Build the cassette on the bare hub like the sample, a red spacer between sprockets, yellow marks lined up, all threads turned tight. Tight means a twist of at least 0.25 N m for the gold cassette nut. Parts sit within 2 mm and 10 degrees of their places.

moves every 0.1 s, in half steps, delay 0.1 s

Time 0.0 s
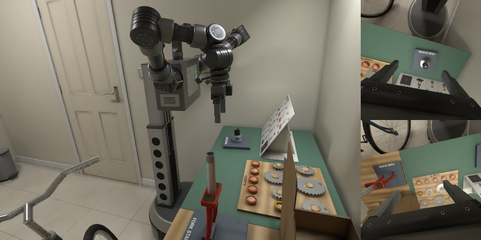C519 R537569443500600500533500594110e476484444 L559590554500600500533500594110e594495598

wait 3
R497498497501500498500
R494498493501498496500
R491498490500498494500
R491498488502498493500e472508497
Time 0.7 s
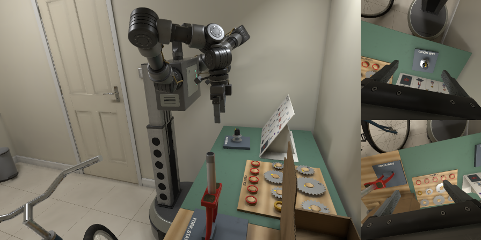C519 R536569442502600501532499595110e474485443 L559590554500600500533500594110e594495598

R490498486502498491500e466512497
R490498484501496489500e462516496
R488500485503494489500e457522493
R487502483505494486500e454528490
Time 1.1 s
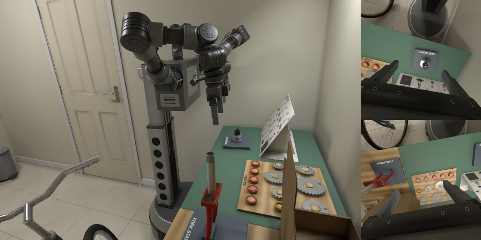C519 R534569439510599503529494595110e465489442 L559590554500600500533500594110e594495598

R487506483504492484500e452532490
R490508484504490482500
R493510488504488482500
R495512491504488482500
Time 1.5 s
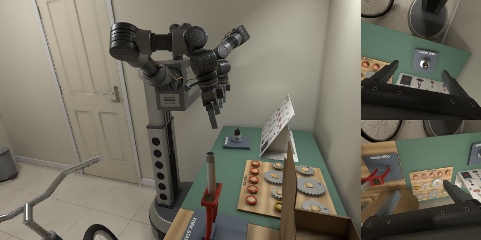C519 R532570436521597507522488597110e455497439 L559590554500600500533500594110e594495598

R500516492503486481500
R507518494505484478500
R512520499504480476500
R520520505502478477500
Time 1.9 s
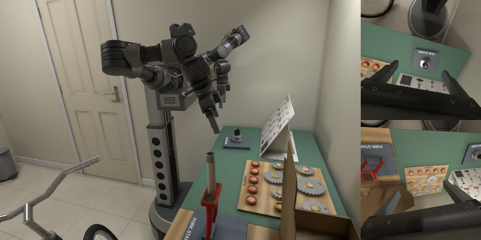C519 R532573434533594513510483598110e449506437 L559590554500600500533500594110e594495598

R528520511502476477500e487568483
R538520517500472475500e497574480
R547518521499470473500e507576480
R554514525497468474500e517570479
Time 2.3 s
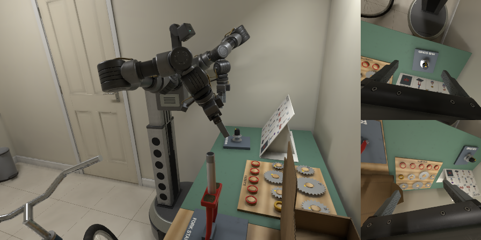C519 R539577437546586521489483598110e445521433 L559590554500600500533500594110e594495598

R560510532495464472500e532568479
R567506540490460472500e539564477
R573504549486456473500e552556478
R575502557485454473500e563548479
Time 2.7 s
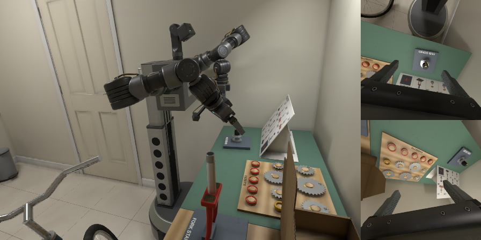C519 R553579445556577532457494590110e454538427 L559590554500600500533500594110e594495598

R572500561481450474500e570538481 Le500502500
R569494566477446475500e576526484
R571490574471442475500e587508485
R568488575467440476500e594498487
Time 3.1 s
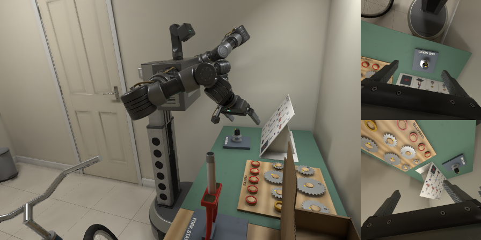C519 R568579459555573541428517567110e470543424 L559590554500600500533500594110e594495598

R561486573465440476500e592488494
R554484570461440477500e590474497
R546482564459442478500e584458505
R538478558457444478500e577450509
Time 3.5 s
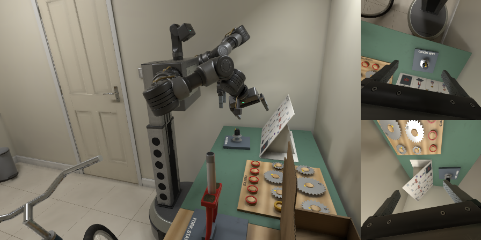C519 R579576473549576543413543523110e488538424 L559590554500600500533500594110e594495598

R534476551455446479500e573438516
R530476544454448481500e567432519
R528476534452450484500e560424523
R521476523453452486500e551424528
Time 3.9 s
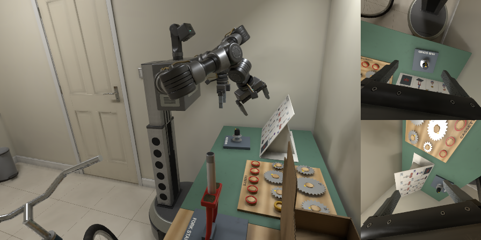C519 R585571482545582535420554475110e502525427 L559590554500600500533500594110e594495598

R516472514453456488500e539420531
R514472507454460490500e532420533
R513470501454464490500e524418537
R509470494456468491500e516424537
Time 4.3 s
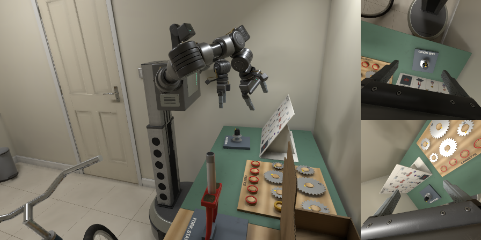C519 R589566484544588519438545436110e509508434 L559590554500600500533500594110e594495598

R506470490457470493500e510428537
R504470484460474496500e508434537
R502470483462478498500e502438537
R501470481467480499500e497444534
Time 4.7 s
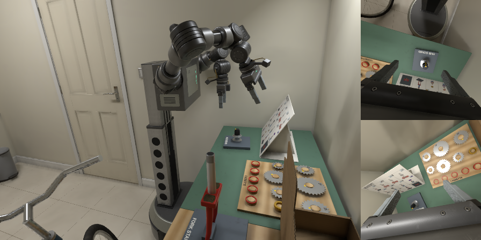C519 R590560481545589504452528417110e510498440 L559590554500600500533500594110e594495598

R499470482470484498500e494450531
R499472482473486499500e493456529
R499476482477488498500e493462527
R500480484481492499500e494470522
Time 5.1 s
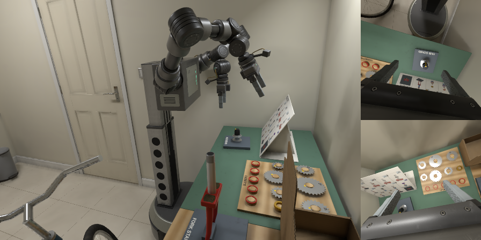C519 R590555477546588491463510408110e509487446 L559590554500600500533500594110e594495598

R499482488485494500500e496476518
R498488492488496501500e499484513
R499492496e498490509
hold
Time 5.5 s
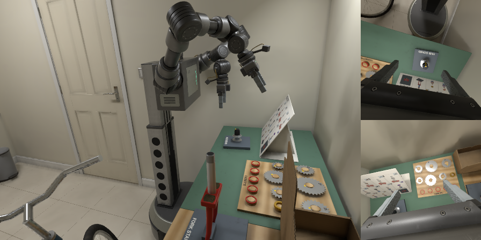C519 R589551475547587484467500406110e508482450 L559590554500600500533500594110e594495598

R500498500500500500500
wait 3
B500500498
B500500492
B500500485
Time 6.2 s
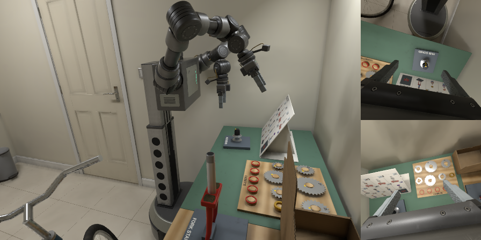C519 R589551475547587483466500406110e507482450 L559590554500600500533500594110e594495597

B500500478
R497500497 B500500471
B500500465
R498500499 B500500460
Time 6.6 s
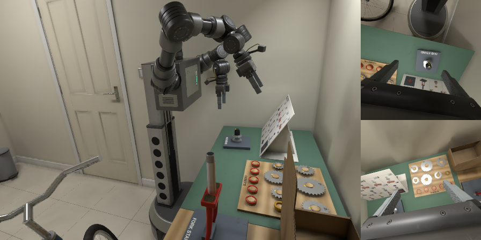C519 R580551467546587480459500409110e495482449 L556590548500600500540500592110e595495588

B500500455
R498500501 B500500448
B500500442
L498500499 B500500438
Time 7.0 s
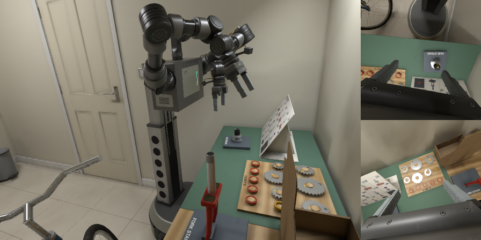C519 R562551455542587474447500415110e474482449 L550590539500600500553500585110e594495571

B500500433
B500500430
B500500426
R498498501 B500500423
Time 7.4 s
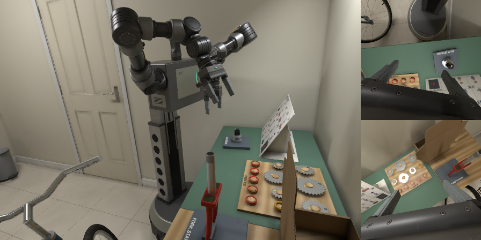C519 R538551443537587467433500426110e454482452 L541590528500600500567500574110e591495555

B500500420
B500500420
B500500416
B500500416
